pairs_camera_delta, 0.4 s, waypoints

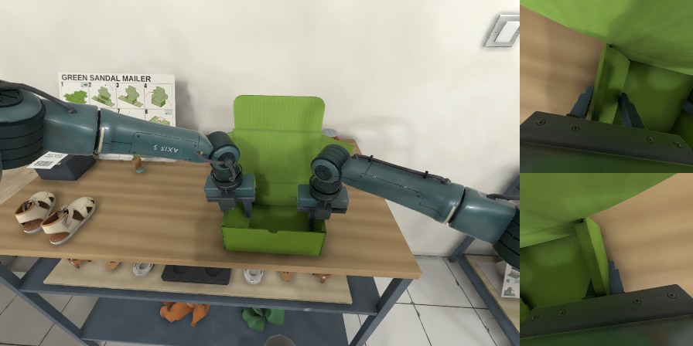R 145 127 618, 2 70 71, 100 4 -7, 9. L -58 102 616, 9 70 71, 99 -2 -11, 46. Base. Head 4 38. Camera 497, 0 -79 -61

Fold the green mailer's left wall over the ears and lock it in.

R: position x=-2 y=+5 z=+3 rotation rx=+0.2 ry=+0.2 rz=-0.5 grip=-9 | L: position x=-8 y=+8 z=+9 rotation rx=+0.6 ry=-3.7 rz=+4.5 grip=-24 | base forward=+0 left=+0 turn_left=+0.0 | head pan=-0.1 tilt=+0.0
